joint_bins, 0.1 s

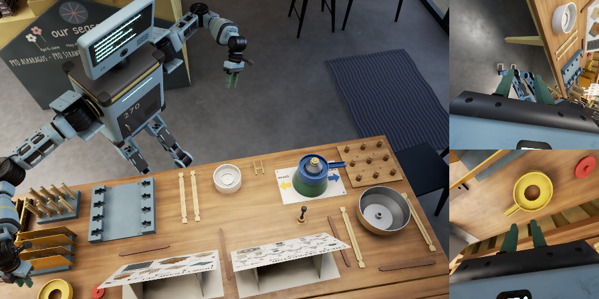R joints 129 99 -115 68 -100 71 25, 296 -820 182, 16 -25 -95, 82 58 -1, 27. L joints 122 108 -108 124 113 -71 13, 301 406 217, 17 -53 -83, -3 -84 54, 42. Torso joints 476. Base. Camera 1152 -492 1469, -41 38 -83, 76 64 -8

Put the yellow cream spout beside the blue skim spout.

128 128 128 128 128 128 128 62 128 128 128 128 128 128 128 98 128 125 124 128
